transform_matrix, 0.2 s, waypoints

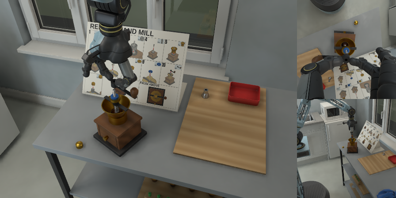R 697 -3 253, 4 9 -99, 34 93 10, 16, tips 0 -22 158, 30 95 176, 0 18 160, -30 94 177. Base. Camera 107 -351 769, 70 28 -66, 35 -94 -3
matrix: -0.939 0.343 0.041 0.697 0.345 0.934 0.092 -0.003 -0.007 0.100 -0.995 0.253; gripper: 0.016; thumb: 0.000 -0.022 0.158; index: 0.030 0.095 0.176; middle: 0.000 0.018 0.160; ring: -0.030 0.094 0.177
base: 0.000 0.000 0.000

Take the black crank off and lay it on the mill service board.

matrix: -0.906 0.421 0.041 0.712 0.423 0.903 0.080 -0.041 -0.003 0.090 -0.996 0.251; gripper: 0.001; thumb: 0.000 -0.016 0.155; middle: 0.000 0.008 0.155; ring: -0.030 0.094 0.176
